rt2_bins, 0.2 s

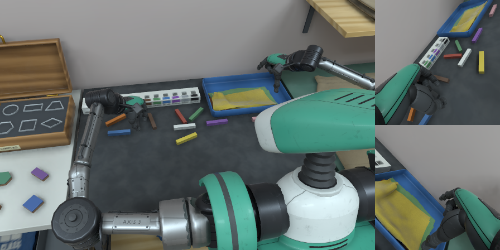R 652 -120 919, 21 6 -98, 94 26 22, 72, tips 15 -12 123, 15 106 124, 6 43 74, -10 40 66, -21 39 60. L 541 365 875, -1 -13 -99, -83 56 -6, 17, tips 15 -25 124, 15 -69 125, 7 -43 75, -10 -40 66, -22 -40 59. Base. Camera -183 343 1593, 69 -13 -72, -18 -98 1

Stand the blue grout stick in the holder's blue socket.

0 128 128 128 128 128 128 66 128 128 128 128 128 128 128 128 128 128 128 128 128 128 128 133 145 124 117 134 148 210 128 128 128 128 128 128 128 128 128 128 128 128 128 128 128 128 128 128
